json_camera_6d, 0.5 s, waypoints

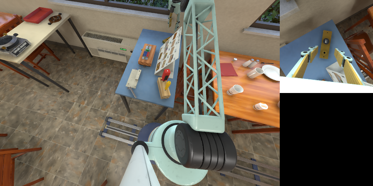R 364 -733 1027, 17 31 94, 60 72 -35, 78. Base. Camera 793, 0 -43 -90
{"arm": {"position": [0.364, -0.733, 1.027], "rotation": [0.779, -0.624, 0.065, 0.604, 0.717, -0.348], "gripper": 0.078}, "base": [0.000, 0.000, 0.000]}

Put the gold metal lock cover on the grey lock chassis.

{"arm": {"position": [0.371, -0.693, 1.138], "rotation": [0.783, -0.622, 0.024, 0.589, 0.729, -0.348], "gripper": 0.078}, "base": [0.000, 0.000, 0.000]}
